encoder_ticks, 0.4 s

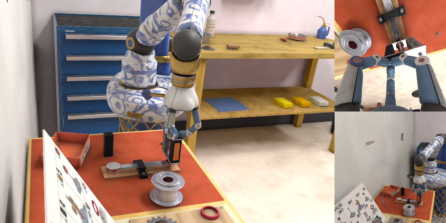R joints 123 -47 131 81 37 68 -157, 538 246 116, 1 0 -100, -94 33 -1, 4, tips 0 -10 131, 10 4 132, -8 6 131. Torso joints 509. Base. Camera 1398 366 555, -91 -16 -39, -21 97 9
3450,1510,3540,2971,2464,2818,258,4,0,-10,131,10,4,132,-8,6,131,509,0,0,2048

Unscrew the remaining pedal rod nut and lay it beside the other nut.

3456,1527,3556,2975,2443,2813,157,0,0,-6,129,3,-1,127,-1,3,127,509,0,0,2048
